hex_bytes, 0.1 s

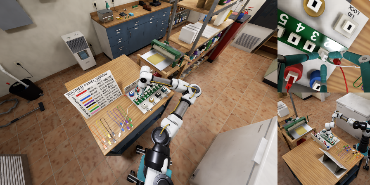R 15 816 515, -12 99 -11, -74 -16 -65, 27, tips 0 -20 199, 17 10 199, -17 9 200. Base. Head -71 56. Camera 900, 0 83 56, 100 0 0

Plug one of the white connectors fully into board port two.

7FC8027FC81680680AD88800800800800800800800800800800800800800800
